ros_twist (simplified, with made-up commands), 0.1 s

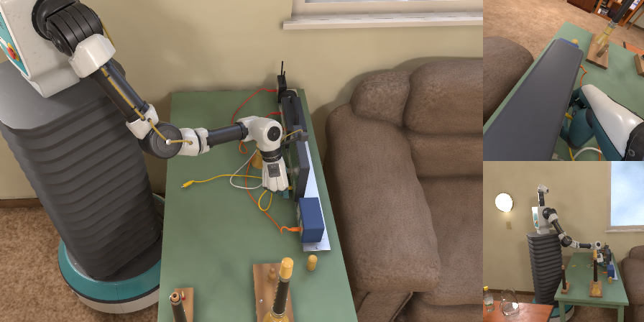R 360 -580 799, 36 -2 -93, -66 -71 -24, 0, tips 17 36 106, 19 57 108, 7 45 63, -10 43 56, -22 42 51. Base. Camera -334 -1082 1922, 46 46 -76, 72 -69 1

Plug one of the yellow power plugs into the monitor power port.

twist: {linear: {x: 0.000, y: 0.000, z: 0.000}, angular: {x: 0.00, y: 0.00, z: 0.00}}
gripper: {position: 0.000}
thumb: {thumb_x: 0.000, thumb_y: 0.000, thumb_z: 0.000}
index: {index_x: 0.000, index_y: 0.000, index_z: 0.000}
middle: {middle_x: 0.000, middle_y: 0.000, middle_z: 0.000}
ring: {ring_x: 0.000, ring_y: 0.000, ring_z: 0.000}
little: {little_x: 0.000, little_y: 0.000, little_z: 0.000}
cmd_vel: {linear: {x: 0.000, y: 0.000}, angular: {z: 0.00}}
